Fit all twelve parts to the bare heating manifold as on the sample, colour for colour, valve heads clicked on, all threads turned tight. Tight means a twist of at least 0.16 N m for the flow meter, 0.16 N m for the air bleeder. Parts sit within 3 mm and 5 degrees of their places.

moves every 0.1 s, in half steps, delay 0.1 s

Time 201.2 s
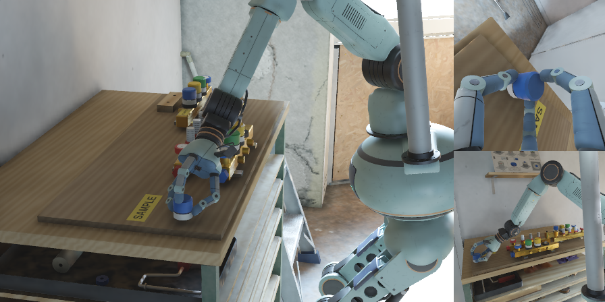C522 R477656584468556424409458507037t500473645i523512646m476514646e543554670

R522432568
R527444581502502499500
R527456590
R529466594500502500500
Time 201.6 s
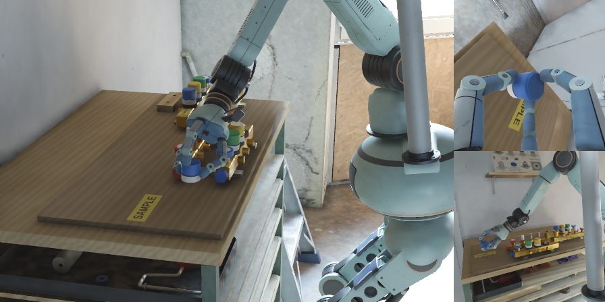C522 R482642600467557425410458509037t500473645i523512646m476514646e553542682

R530472595
R530476595
R531478597499502498500
R531480597
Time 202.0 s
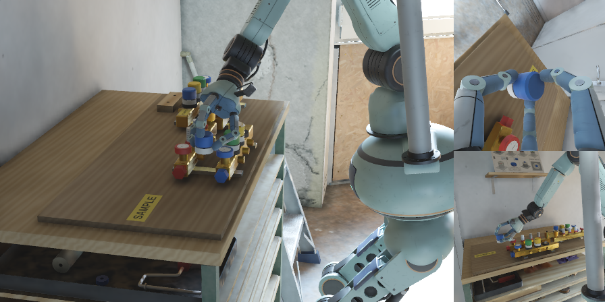C522 R488636618466556425410458510037t500473645i523512646m476514646e561536690

R532478599
R532478599502502499500
R531478597m535477474
R531480597
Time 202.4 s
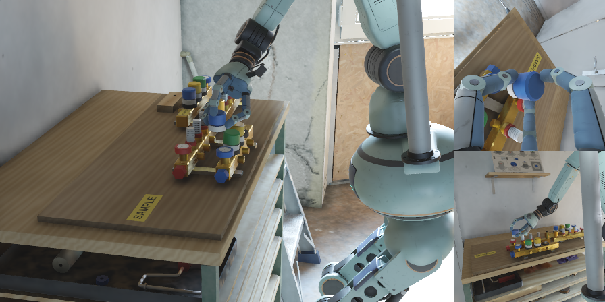C522 R494631639465556425410458511037t500473645i523512646m476514646e572531699

R531482600
R531486600500502500500
R531494600
R530512595502502499500
